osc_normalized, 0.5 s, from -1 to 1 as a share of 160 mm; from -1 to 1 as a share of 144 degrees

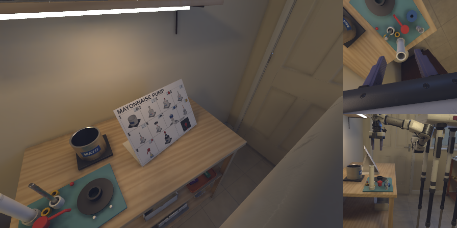R 615 234 317, 0 -1 -100, -89 46 0, 58. Base. Camera 239 -49 634, 62 -44 -65, -58 -82 0

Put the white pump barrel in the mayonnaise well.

[0.211, 0.219, -0.286, -0.001, 0.001, 0.283, -0.05, 0.000, 0.000, 0.000]
